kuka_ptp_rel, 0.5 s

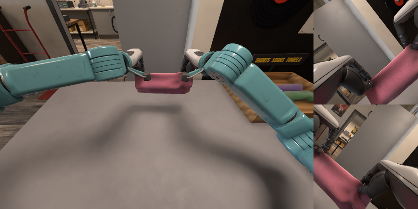R joints 74 30 -47 113 22 -79 52, 631 -109 1048, 49 15 -86, 86 8 50, 3, tips 17 32 125, 22 50 126, 4 49 126. L joints 103 32 -84 109 30 -71 80, 634 62 1048, 49 -15 -86, -86 9 -50, 0, tips 16 -32 123, 21 -47 124, 5 -45 124. Torso joints 226. Base. Head 0 43. Camera 185 0 1285, 73 0 -68, 0 -100 0

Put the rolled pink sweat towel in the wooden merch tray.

R: PTP_REL {A1 -0.09, A2 0.17, A3 0.08, A4 0.02, A5 0.10, A6 0.17, A7 -0.02}
R: GRIP(0.0)
L: PTP_REL {A1 0.01, A2 -0.22, A3 -0.02, A4 -0.15, A5 -0.02, A6 -0.08, A7 -0.02}
SET_base({forward 0.2, left -38.0, turn_left 0.18})
